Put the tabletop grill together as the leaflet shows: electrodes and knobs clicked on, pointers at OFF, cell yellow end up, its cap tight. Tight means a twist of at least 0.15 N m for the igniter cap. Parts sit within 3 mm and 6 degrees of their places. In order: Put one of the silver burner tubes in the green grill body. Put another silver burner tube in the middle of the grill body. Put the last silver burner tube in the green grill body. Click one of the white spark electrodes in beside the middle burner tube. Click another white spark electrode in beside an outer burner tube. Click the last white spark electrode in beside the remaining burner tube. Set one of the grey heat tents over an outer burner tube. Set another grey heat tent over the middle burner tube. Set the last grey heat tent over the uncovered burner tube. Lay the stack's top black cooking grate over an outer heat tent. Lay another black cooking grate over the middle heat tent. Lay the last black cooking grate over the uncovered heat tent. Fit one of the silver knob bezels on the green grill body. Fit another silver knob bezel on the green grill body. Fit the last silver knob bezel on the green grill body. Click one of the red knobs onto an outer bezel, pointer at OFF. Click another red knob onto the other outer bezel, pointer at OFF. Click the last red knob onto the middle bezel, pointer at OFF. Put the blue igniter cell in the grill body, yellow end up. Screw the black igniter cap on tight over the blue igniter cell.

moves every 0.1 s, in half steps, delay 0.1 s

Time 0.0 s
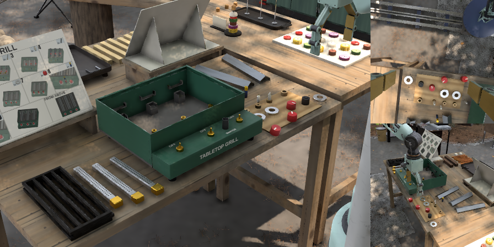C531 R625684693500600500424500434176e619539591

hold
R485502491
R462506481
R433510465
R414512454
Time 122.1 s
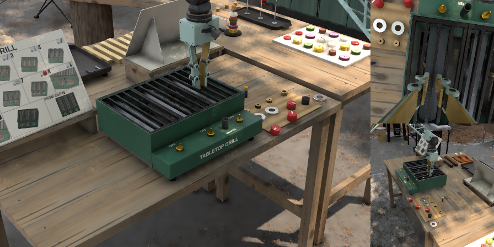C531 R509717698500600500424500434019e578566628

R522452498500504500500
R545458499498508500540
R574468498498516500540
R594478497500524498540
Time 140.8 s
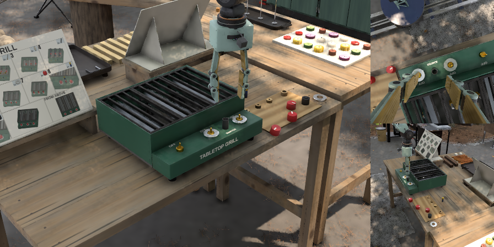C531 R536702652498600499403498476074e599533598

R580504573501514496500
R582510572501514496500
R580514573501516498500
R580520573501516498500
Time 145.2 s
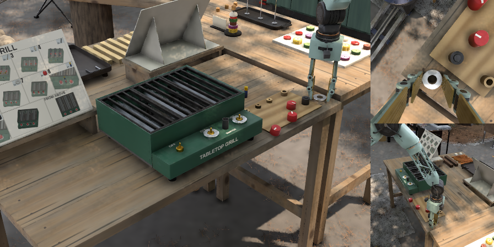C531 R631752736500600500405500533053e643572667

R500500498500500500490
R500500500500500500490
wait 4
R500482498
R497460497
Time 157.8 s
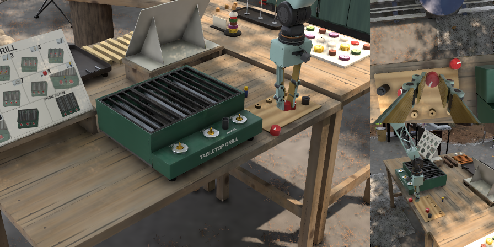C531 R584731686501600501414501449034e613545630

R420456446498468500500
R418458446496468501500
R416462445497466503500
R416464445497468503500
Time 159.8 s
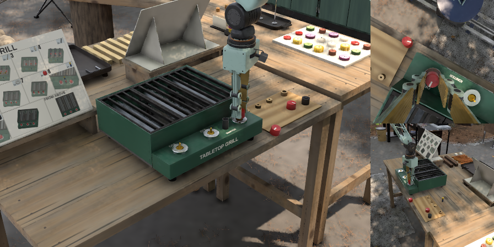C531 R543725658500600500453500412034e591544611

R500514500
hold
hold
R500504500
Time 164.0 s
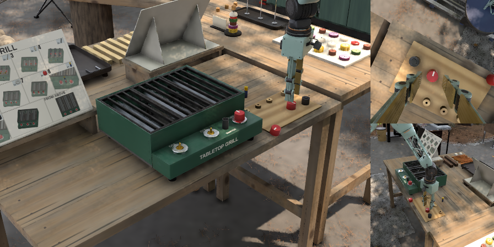C531 R599739716500600500452500413057e624559651

R498530499
R498540499
R500538498
R500530502
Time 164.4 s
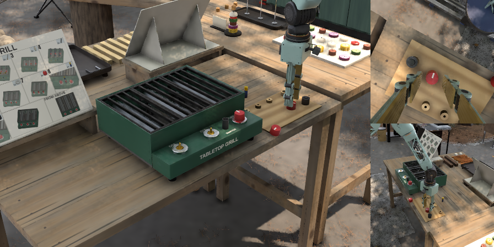C531 R599746716500600500452500413057e622564655

R500522500
R500510500
hold
R500500500
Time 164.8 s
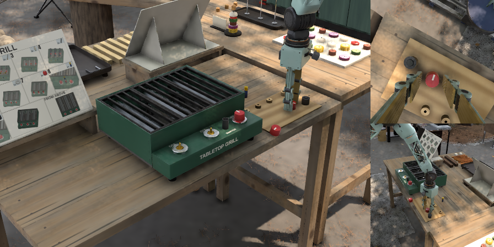C531 R599749716500600500452500413057e622566656

R500500500500500500460
R500500500500500500460
R500500500500500500460
R500500500500500500460
R500500500500500500490
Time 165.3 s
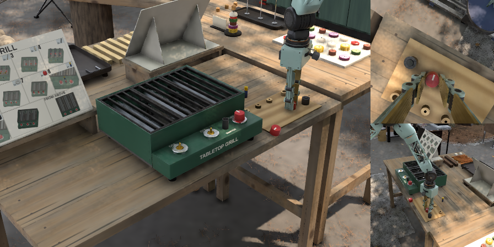C531 R599749716500600500452500413036e622566656

R500500500500500500490
R500500500500500500490
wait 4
R500480498
R497456497
R489426488500492500500
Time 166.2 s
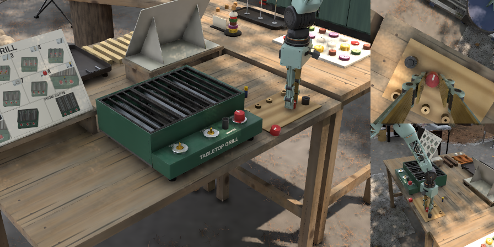C531 R599745716500600500452500413035e622563654

R478414479500484498500
R467416467500474498500
R459430461498466499500
R457448461496462499500
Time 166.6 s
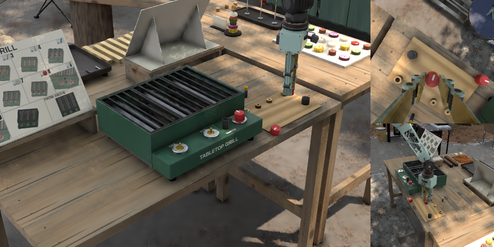C531 R592728709500600502468502405035e621551641

R459458461496462499500
R459466461498462500500
R459468461498462500500
R457472459498462500500
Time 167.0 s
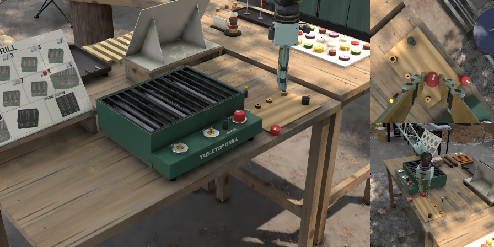C531 R583719701501600501496501400035e618545632

R457476459498462500500
R456476457498462500500
R456476457498464500500
R454480458496464501500
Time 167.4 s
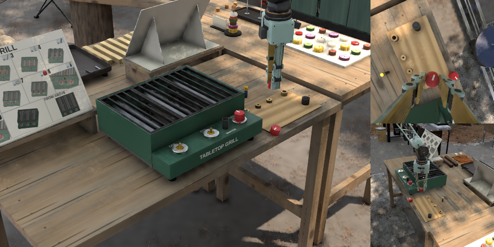C531 R574714692501600502524501403035e614541624

R454482458496462501500
R454482456498462500500
R454484456499464502500
R456484455499464502500
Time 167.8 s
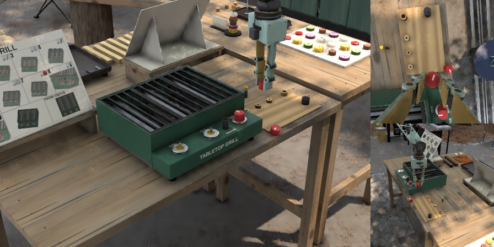C531 R564710683501600501550501414035e609538617

R454486458498462500500
R454486456498462500500
R454488456498464500500
R454488456496464501500
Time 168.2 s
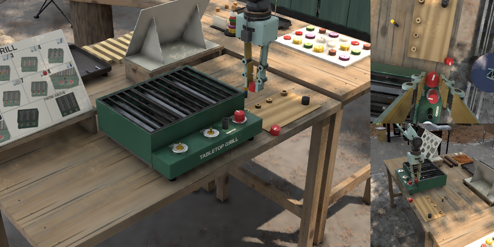C531 R554707673501600501573500431035e605537611

R454490456496462501500
R454490456499462502500
R453490454499462502500
R453490454499464502500
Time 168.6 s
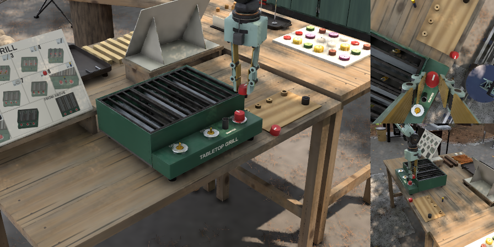C531 R544705663501600501589500455035e601535605

R452492456498464500500
R454492456498462500500
R454494456498462500500
R453494454499464502500
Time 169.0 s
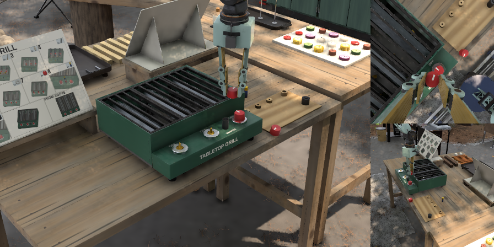C531 R534703654501600501598499481035e596535599

R453494454499464502500
R453494454498462500500
R454496456496462501500
R454498456496464501500
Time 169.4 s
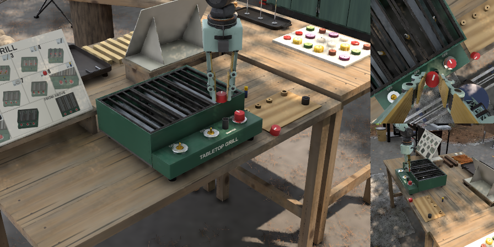C531 R524702644501600501600499510035e591536594

R454498456499464502500
R453502454499462502500
R453502454499462502500
R451504455498462500500
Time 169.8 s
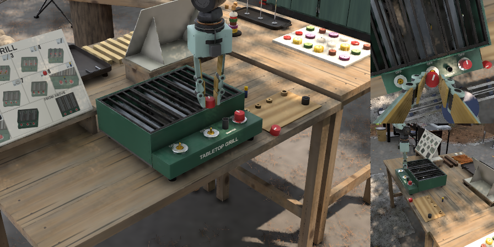C531 R514702635501600501593499537035e586537589

R453506454498464500500
R454510456499464502500
R451514455499462502500
R448520451499464502500
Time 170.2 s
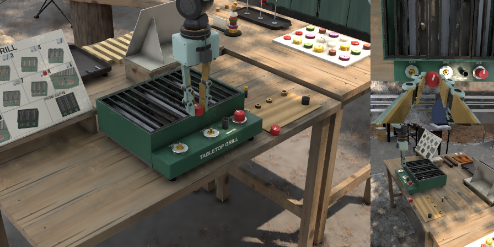C531 R503704625501600501579499561035e579539584

R446532450499466502500
R453548454499474502500
R462558462499482502500
R476556477499490502500
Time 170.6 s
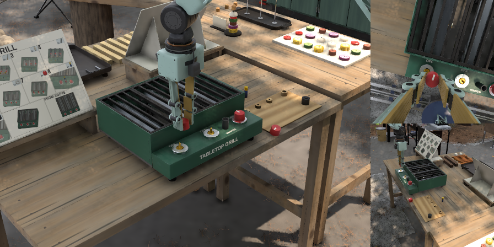C531 R493714615502600500565499576035e569546581

R489542490499494504500
R498522499499498504500
hold
hold
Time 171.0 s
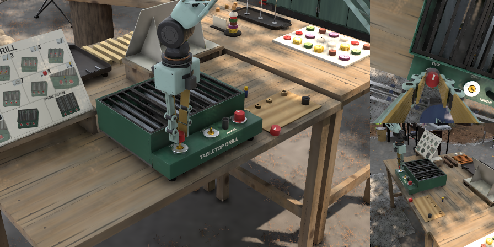C531 R492719614500600500563500578035e566549582

hold
hold
R502514500
R501526498500498500500
R501530498
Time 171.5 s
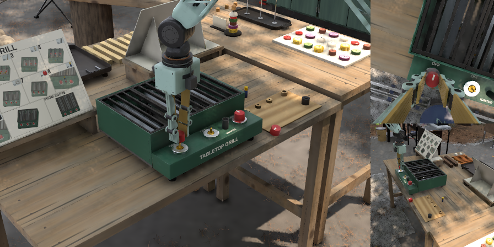C531 R492721614500600500563500578035e564550582

R502526500
R500524500
R500522500
R500512500
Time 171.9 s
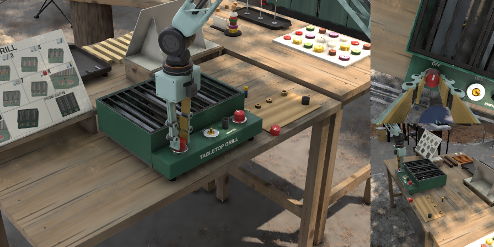C531 R492727613500600500562500578036e562552583

hold
hold
R500504500
R500500500
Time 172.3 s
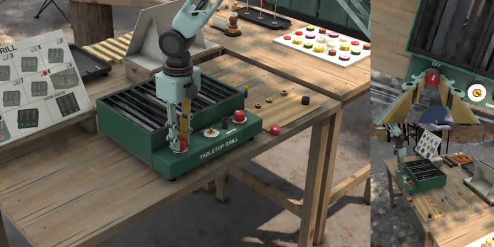C531 R492727613500600500562500578035e562552583

R500498500
hold
hold
R500498500500500500514
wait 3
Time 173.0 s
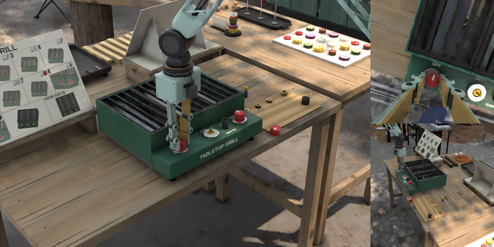C531 R492727613500600500562500578041e562552583

hold
hold
R500490500
R498470500
R503450503500502500500
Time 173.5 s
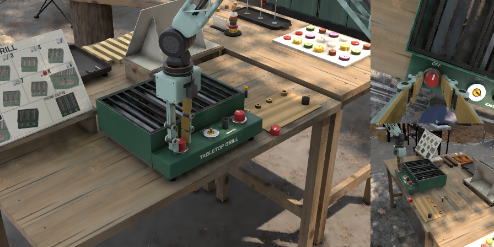C531 R492725613500600500562500578050e564551583

R513438509502504500500
R529438517504510499500
R549446529506518499500
R564462540510526499500
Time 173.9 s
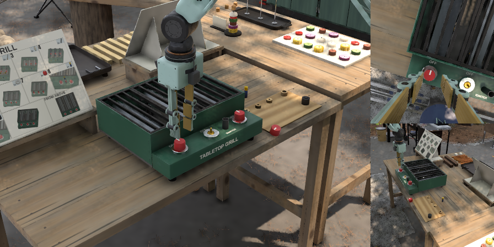C531 R496712616499600502566499575050e573542581

R573478543512532499500
R575488545514534499500
R576496549516536500500
R576502549516536500500
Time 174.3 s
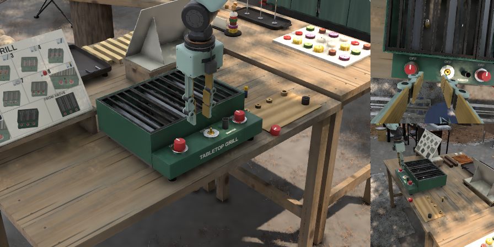C531 R510708624499600509580495560050e581537581

R578506546517536502500
R576510547517534502500
R578512546517534504500
R576514547517534504500
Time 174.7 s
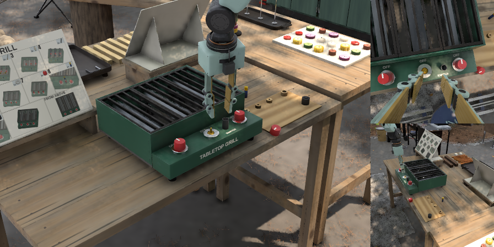C531 R528709636500598521594493533050e590532583

R573516545517534504500
R571516544516534504500
R567518543516532506500
R564518540516528506500
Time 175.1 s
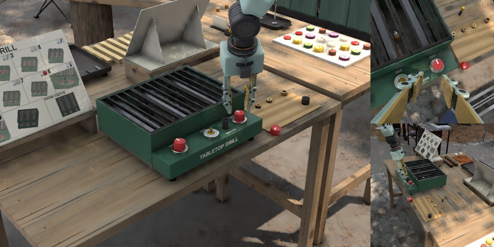C531 R544713645501595531600496508050e594531587

R558518535514526507500
R556518535514526507500
R554518534514526507500
R553520532514524507500
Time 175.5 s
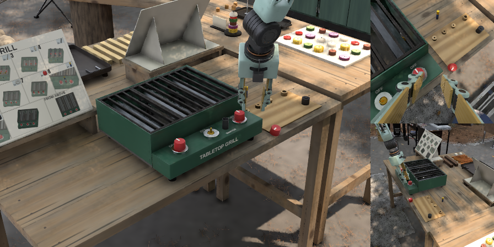C531 R557716653502592539599503488050e596532591

R553522532512524507500
R552524532513524509500
R550528533513522509500
R551532530513522509500
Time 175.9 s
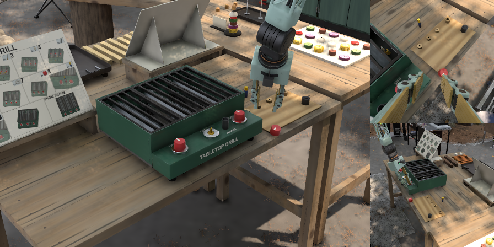C531 R568721660503589546595512472050e596535598

R551542530513520509500
R551554530512518507500
R537554524507512504500
R519546512505506503500
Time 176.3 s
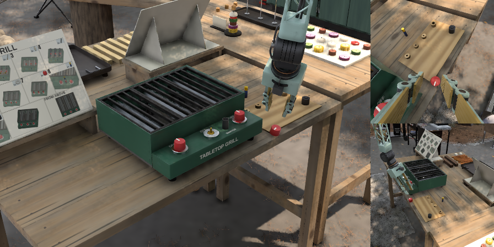C531 R579730667503586552589521460050e591543609

R509528504
R502514500
hold
hold
